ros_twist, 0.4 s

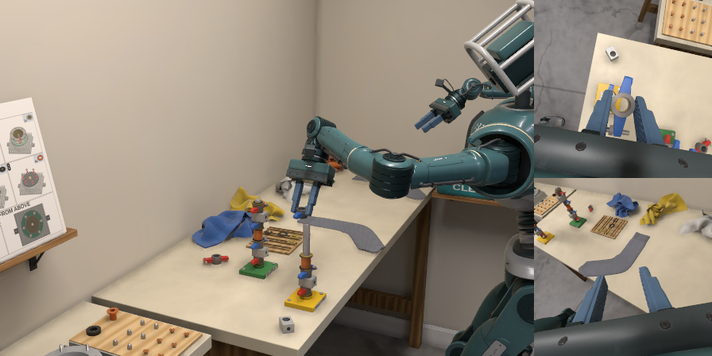R 358 -331 1147, 63 53 -57, 64 -76 -1, 43. L 482 396 1067, 3 50 -86, 100 -4 1, 29. Base. Camera -114 1796 1605, 42 -86 -29, -90 -44 0

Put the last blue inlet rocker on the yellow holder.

right_twist: {linear: {x: 0.000, y: 0.000, z: 0.000}, angular: {x: 0.00, y: 0.00, z: 0.00}}
right_gripper: {position: 0.043}
left_twist: {linear: {x: -0.032, y: 0.001, z: -0.008}, angular: {x: -0.01, y: 0.00, z: 0.02}}
left_gripper: {position: 0.024}
cmd_vel: {linear: {x: 0.000, y: 0.000}, angular: {z: 0.000}}
